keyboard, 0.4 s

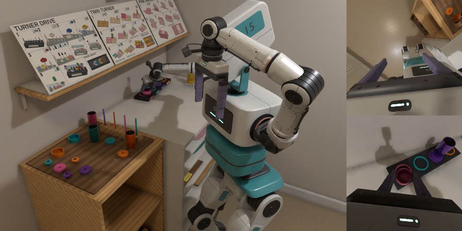R -175 803 1838, -34 76 55, 85 0 53, 57. L 120 451 891, 0 100 0, -42 0 91, 128. Base. Camera 876, 0 48 88, 100 0 0

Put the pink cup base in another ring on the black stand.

R> a15 f12 w23 x10
